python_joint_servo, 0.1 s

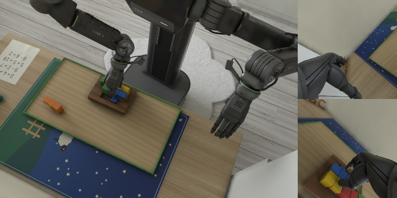R joints 104 11 -125 128 43 -74 125, 405 13 87, 0 2 -100, 99 12 0, 20, tips 14 16 105, 13 60 105, 6 38 53, -9 36 47, -18 35 43. L joints -61 79 90 127 86 -82 27, 404 405 309, 0 0 -100, -100 0 0, 81, tips 13 10 103, 18 -89 104, 3 -90 105, -11 -90 102, -24 -88 86. Torso joints 652. Base. Camera 787 324 1006, -41 -18 -90, -52 85 7
right.servo_j([1.813, 0.200, -2.177, 2.238, 0.752, -1.284, 2.185])
right.gripper.move(0.020)
right.move_thumb(0.014, 0.016, 0.105)
right.move_index(0.013, 0.060, 0.105)
right.move_middle(0.006, 0.038, 0.053)
right.move_ring(-0.009, 0.036, 0.047)
right.move_little(-0.018, 0.035, 0.043)
left.servo_j([-1.064, 1.387, 1.563, 2.220, 1.494, -1.427, 0.469])
left.gripper.move(0.081)
left.move_thumb(0.013, 0.010, 0.103)
left.move_index(0.018, -0.089, 0.104)
left.move_middle(0.003, -0.090, 0.105)
left.move_ring(-0.011, -0.090, 0.102)
left.move_little(-0.024, -0.088, 0.086)
torso.move(0.652)
base.move(0.000, 0.000, 0.000)

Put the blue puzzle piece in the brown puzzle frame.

right.servo_j([1.824, 0.213, -2.165, 2.246, 0.772, -1.299, 2.196])
right.gripper.move(0.021)
right.move_thumb(0.014, 0.015, 0.105)
right.move_little(-0.018, 0.034, 0.043)
